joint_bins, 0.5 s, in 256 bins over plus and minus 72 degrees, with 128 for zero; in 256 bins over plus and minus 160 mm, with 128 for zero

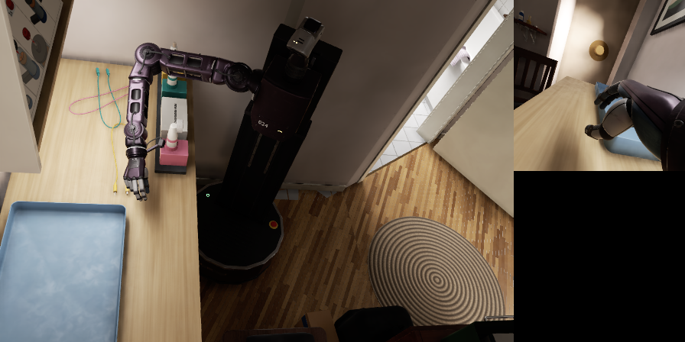R joints 41 83 -66 107 3 5 97, 491 -275 97, 35 51 -79, 87 14 48, 38, tips 13 14 104, 20 64 105, 5 65 105, -9 34 55, -18 33 50. Torso joints 670. Base. Camera 1210 55 1290, -64 -3 -77, -33 91 24

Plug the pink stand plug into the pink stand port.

133 122 131 76 114 173 120 119 128 128 128 128 128 128 128 128 128 128 128 128 128 128 128 128 128 128 128
